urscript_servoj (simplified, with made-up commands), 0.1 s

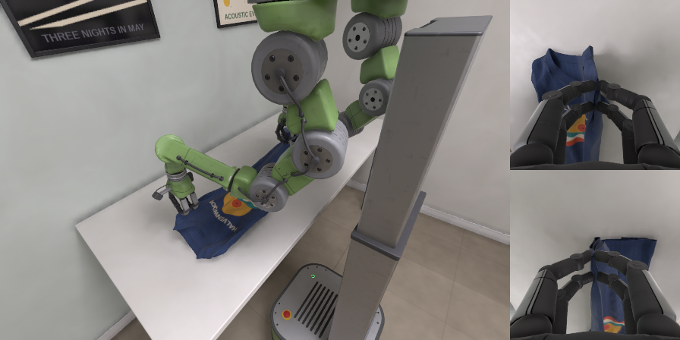R joints 17 -26 56 79 137 126 -61, 438 -296 137, 12 0 -99, -99 0 -12, 0, tips 19 -9 143, 18 6 142, -18 8 143, -18 -8 143. L joints 18 -22 50 82 136 129 -64, 443 306 137, 12 0 -99, 99 -1 12, 0, tips 19 10 144, 18 -6 142, -18 -8 143, -18 8 144. Torso joints 821. Base. Camera -166 571 694, 57 -59 -57, -75 -65 -8
right: servoj([0.2923, -0.4616, 0.9741, 1.3710, 2.3965, 2.2035, -1.0591])
right: rq_move(255)
right: set_thumb([0.019, -0.009, 0.143])
right: set_index([0.018, 0.006, 0.142])
right: set_middle([-0.018, 0.008, 0.143])
right: set_ring([-0.018, -0.008, 0.143])
left: servoj([0.3178, -0.3810, 0.8679, 1.4251, 2.3750, 2.2489, -1.1236])
left: rq_move(254)
left: set_thumb([0.019, 0.010, 0.144])
left: set_index([0.018, -0.006, 0.142])
left: set_middle([-0.018, -0.008, 0.143])
left: set_ring([-0.018, 0.008, 0.144])
set_torso([0.821])
set_base([0.000, 0.000, 0.0000])

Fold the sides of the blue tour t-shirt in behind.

right: servoj([0.2915, -0.4552, 0.9692, 1.3663, 2.3993, 2.1988, -1.0557])
right: set_thumb([0.019, 0.018, 0.126])
right: set_index([0.018, -0.030, 0.116])
right: set_middle([-0.018, -0.030, 0.115])
right: set_ring([-0.018, 0.030, 0.115])
left: servoj([0.3171, -0.3725, 0.8649, 1.4153, 2.3753, 2.2500, -1.1235])
left: set_thumb([0.019, -0.019, 0.126])
left: set_index([0.018, 0.031, 0.115])
left: set_middle([-0.018, 0.031, 0.114])
left: set_ring([-0.018, -0.031, 0.114])
